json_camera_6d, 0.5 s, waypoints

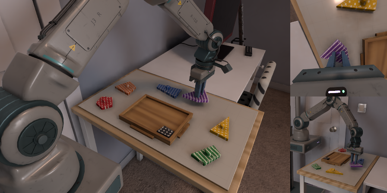R 220 -14 782, 1 81 59, -68 44 -59, 18. Camera 501, 0 -82 -58
{"arm": {"position": [0.220, -0.014, 0.782], "rotation": [0.733, 0.392, -0.556, -0.680, 0.435, -0.590], "gripper": 0.018}}

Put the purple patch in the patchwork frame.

{"arm": {"position": [0.155, -0.018, 0.769], "rotation": [0.998, -0.046, 0.048, 0.065, 0.581, -0.811], "gripper": 0.013}}
